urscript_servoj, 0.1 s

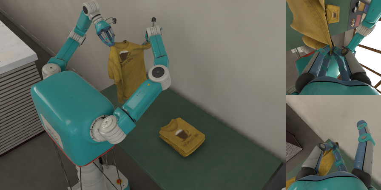R joints 111 27 -71 57 -84 49 -29, 634 86 1220, 55 62 -56, 20 -75 -63, 0, tips 0 -5 124, 75 0 122, 0 3 127, -75 0 121. L joints 91 51 -20 104 120 -94 -137, 344 96 1287, 1 -71 -70, 69 -50 52, 0, tips 0 5 124, 9 0 126, 0 -8 126, -5 0 125. Torso joints 404. Base. Camera -302 -843 1929, 51 55 -67, 73 -68 -1
servoj([1.9446, 0.4665, -1.2381, 0.9973, -1.4584, 0.8592, -0.5143]) # right
rq_move(255) # right
set_thumb([0.000, -0.005, 0.124]) # right
set_index([0.075, 0.000, 0.122]) # right
set_middle([0.000, 0.003, 0.127]) # right
set_ring([-0.075, 0.000, 0.121]) # right
servoj([1.5916, 0.8953, -0.3439, 1.8101, 2.0963, -1.6341, -2.3828]) # left
rq_move(255) # left
set_thumb([0.000, 0.005, 0.124]) # left
set_index([0.009, 0.000, 0.126]) # left
set_middle([0.000, -0.008, 0.126]) # left
set_ring([-0.005, 0.000, 0.125]) # left
set_torso([0.404])
set_base([0.000, 0.000, 0.0000])

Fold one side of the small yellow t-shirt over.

servoj([1.9314, 0.4485, -1.2515, 1.0290, -1.5013, 0.7872, -0.4572]) # right
set_thumb([0.000, 0.022, 0.103]) # right
set_index([0.076, 0.000, 0.122]) # right
set_middle([0.000, -0.039, 0.090]) # right
set_ring([-0.076, 0.000, 0.122]) # right
servoj([1.5539, 0.9492, -0.3118, 1.8499, 2.1194, -1.6342, -2.3957]) # left
set_thumb([0.000, -0.023, 0.102]) # left
set_index([-0.031, 0.000, 0.089]) # left
set_middle([0.000, 0.032, 0.090]) # left
set_ring([0.030, 0.000, 0.090]) # left
set_torso([0.405])
set_base([0.000, 0.000, 0.0004])
